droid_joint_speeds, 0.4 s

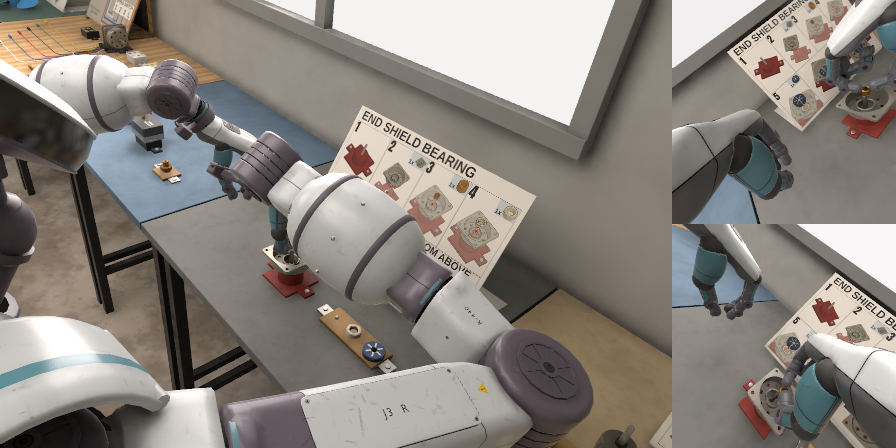R joints 115 29 -75 125 -130 95 -106, 640 69 888, 0 0 -100, 97 24 1, 0, tips 24 43 133, 27 71 136, 8 56 81. L joints 106 71 -63 123 72 -66 26, 682 277 890, 0 1 -100, -90 43 0, 9, tips 22 -44 153, 30 -73 154, 6 -73 154. Torso joints 282. Base. Camera 83 -482 1488, 64 52 -57, 67 -73 9

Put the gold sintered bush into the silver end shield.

[-0.03, 0.01, -0.03, -0.01, -0.05, -0.03, 0.00, 1.00, 0.000, 0.000, 0.000, 0.000, 0.000, 0.000, 0.000, 0.000, 0.000, 0.00, 0.00, 0.00, 0.00, 0.00, 0.00, 0.00, 0.93, 0.000, 0.000, 0.000, 0.000, 0.000, 0.000, 0.000, 0.000, 0.000, 0.000, 0.000, 0.000, 0.000]
